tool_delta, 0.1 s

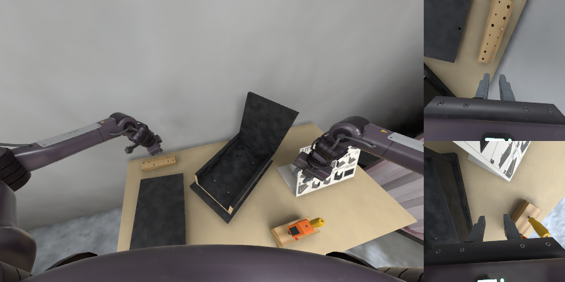R 380 568 271, 0 100 0, 75 0 -67, 36. L -283 606 458, 4 93 37, -49 -31 82, 19. Base. Head 0 50. Camera 1573, 0 77 64, 100 0 0

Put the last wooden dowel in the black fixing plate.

R500500500 L507502506499499491500 B500500500
